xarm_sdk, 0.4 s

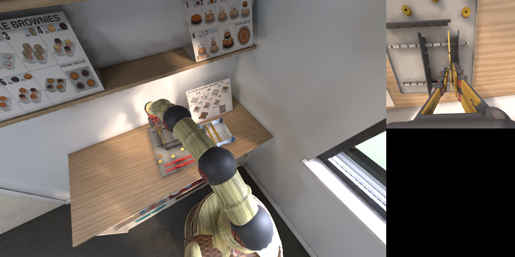R 689 392 914, 0 0 -100, -29 96 0, 11. Base. Camera 53 191 1865, 56 -6 -83, -9 -100 0
arm.set_servo_cartesian([689.2, 391.9, 914.0, -179.9, 0.2, -163.4])
arm.set_gripper_position(71)
base.move(0.0, 0.0, 0.0)

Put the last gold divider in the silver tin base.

arm.set_servo_cartesian([689.1, 390.4, 902.6, -179.9, 0.2, -163.4])
base.move(0.0, -0.3, 0.0)
